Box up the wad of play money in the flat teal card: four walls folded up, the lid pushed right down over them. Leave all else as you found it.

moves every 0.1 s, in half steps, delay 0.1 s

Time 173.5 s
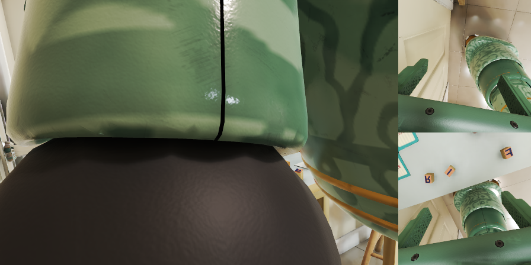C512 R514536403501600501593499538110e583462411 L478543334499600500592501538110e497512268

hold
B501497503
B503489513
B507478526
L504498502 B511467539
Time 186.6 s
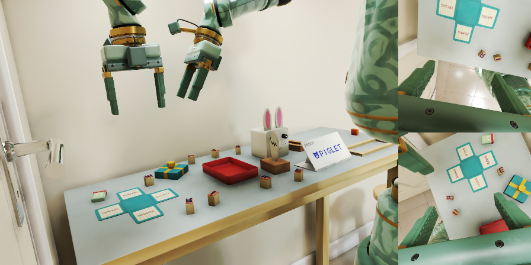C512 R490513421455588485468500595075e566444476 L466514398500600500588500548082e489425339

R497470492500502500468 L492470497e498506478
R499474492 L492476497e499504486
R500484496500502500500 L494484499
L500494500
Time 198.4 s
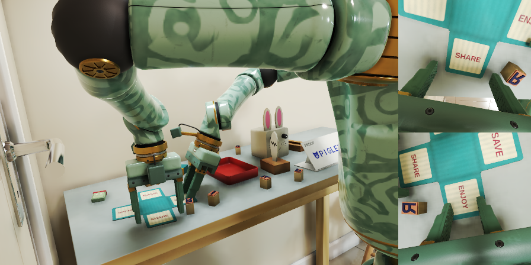C512 R485575418455588485469500595038e552504480 L471572391501600497595500532082e476486328

hold
R500504500 L500502500502506500500
R500506500 L498504500502512502500
R500508500 L498508498502510502500
L500512500
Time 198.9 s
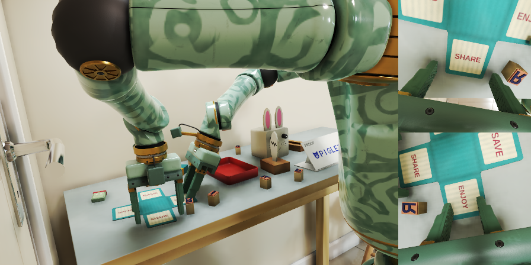C512 R485575418455588485469500595038e552504480 L471573391500600497596501527082e476486327

L500516500
L500518500500502500500
L500514498
hold
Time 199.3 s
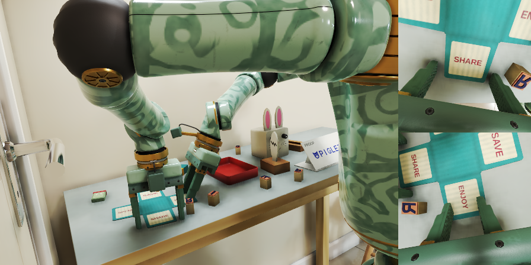C512 R485575418455588485469500595038e552504480 L471575391500600498597501526082e476488328

hold
L500506500500500498480
hold
hold
hold
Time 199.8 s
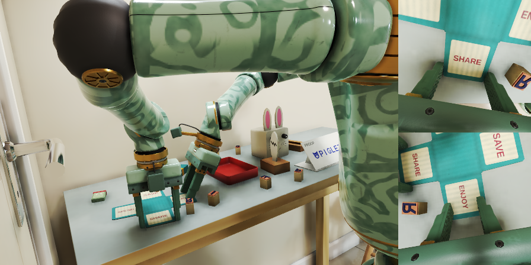C512 R485575418454588485469500595038e552504480 L471575391499600498597501526065e476488327

hold
L502502500500500500496
L502498500
L502492500
L502484502
L500478504
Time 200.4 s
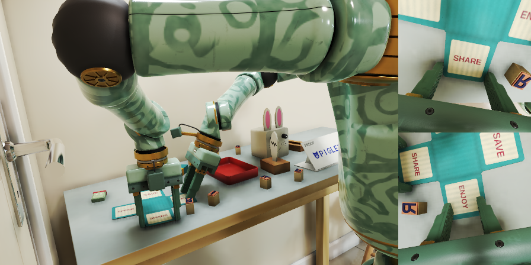C512 R485575418455588485469500595038e552504480 L471575391499600498597501526065e476488327

L499476506
L497476510
L495476515
L494478519
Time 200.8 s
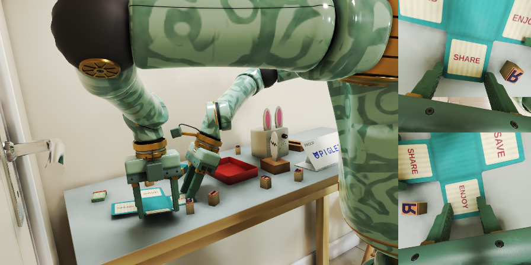C512 R485575418454588486469500595038e552504480 L471570392500600498596501526065e476486327

L492480521
L492484525
L494488523
L495494515
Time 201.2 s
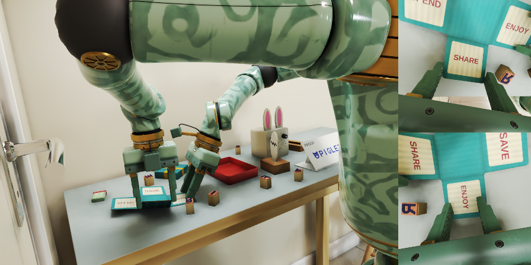C512 R485575418454588486469500595038e552504480 L469566396500600498597501526065e476484330

hold
hold
hold
L508508483502494500510
L514516462504488500500
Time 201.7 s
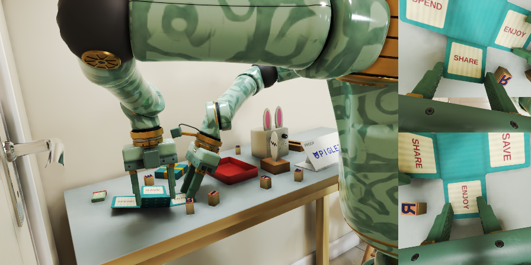C512 R485575418454588486469500595038e552504480 L469565397500600498597501526064e476483332

L519522444
L514520440
L496516456
L476510478
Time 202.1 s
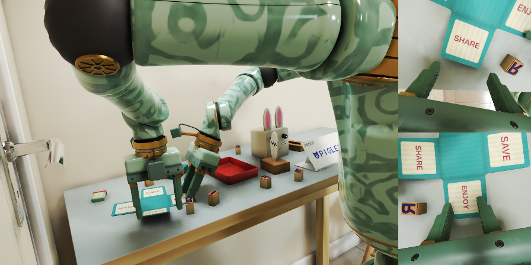C512 R485575418454588486469500595038e552504480 L472569387500600500595500531074e478485321

L474502500
L485496513
L494488521500500500500
L492482523
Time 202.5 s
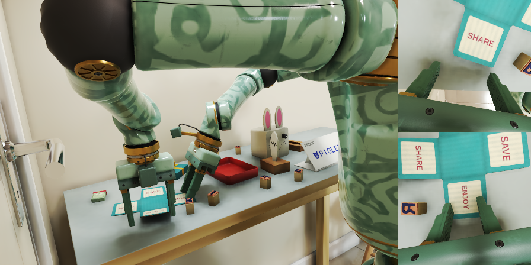C512 R485575418454588486469500595038e552504480 L468570386500600500595500531074e478486320

L489474531
L486474542
L483486554
L480502560e492500563
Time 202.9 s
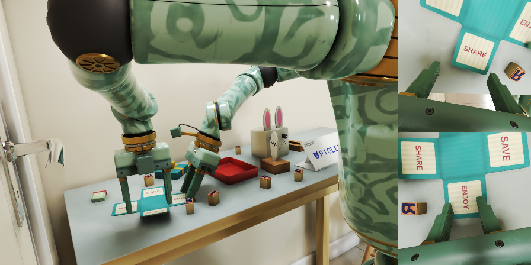C512 R485575418454588486469500595038e552504480 L466565392500600500595500531074e477484326

L481512556e494504563
L484516548
L487522537
L491526529
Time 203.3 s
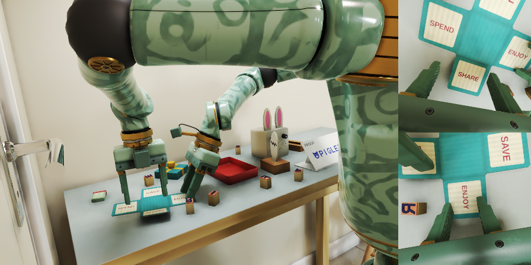C512 R485575418454588486469500595038e552504480 L462567403500600499595500531074e475485338

L494524519
L497518510
L498512504
hold
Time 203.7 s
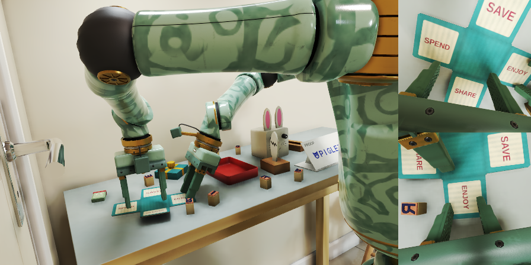C512 R485575418454588486469500595038e552504480 L461572408500600500595500531074e475488344

hold
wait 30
L498500498
hold
hold
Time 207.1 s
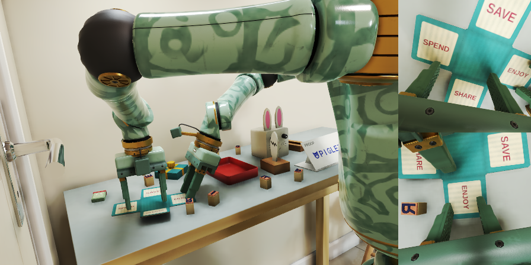C512 R485575418454588486469500595038e552504480 L461572408500600500595500531074e475489344

hold
L497486508500512500508
L495474511502524500500
L499468492502520500500
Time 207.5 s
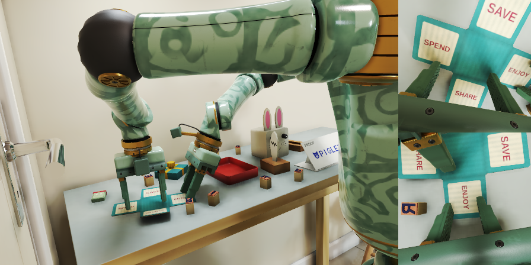C512 R485575418454588486469500595038e552504480 L460572408500600500596500528079e475489344

L505468467500508500500
L507468451
L509466449
L508452461
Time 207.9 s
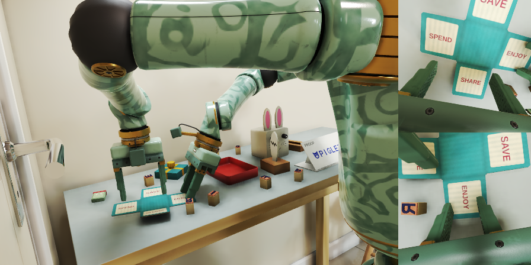C512 R485575418454588486469500595038e552504480 L461565404500600500598500520082e475485337

L507444473
L514474479
L524516478
L528536477
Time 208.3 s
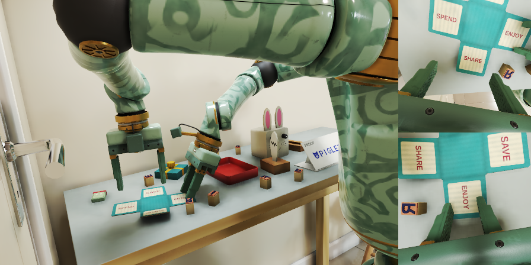C512 R485575418454588485469500595038e552504480 L463556397500600501598500520082e477481329

L524534480
L515520487
L506508495
hold
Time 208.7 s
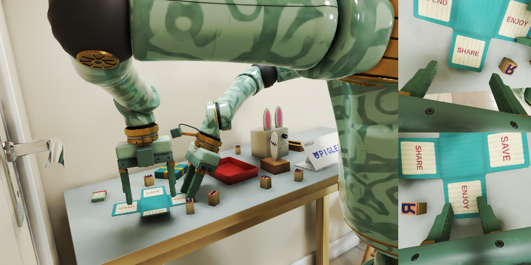C512 R485575418454588486469500595038e552504480 L468563393500600500598500520082e477483326

hold
hold
L500504500
L502530498498500500500e497508512
L502554498496500500500
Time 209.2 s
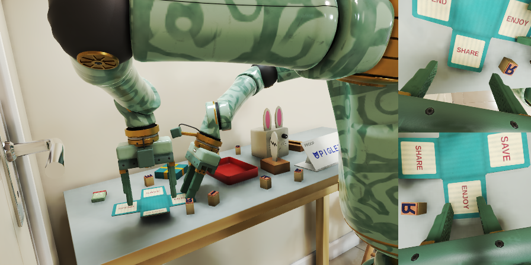C512 R485575418454588486469500595038e552504480 L468563393500600500598500520082e477484326

L502554500
L502540500
L502528498
L500522498
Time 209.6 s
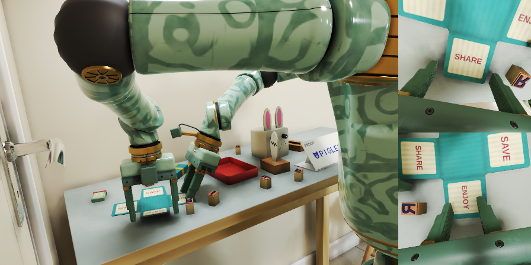C512 R485575418454588486469500595038e552504480 L468573393500600498598500520082e476488329

L500512500
hold
hold
L500508500498500500480
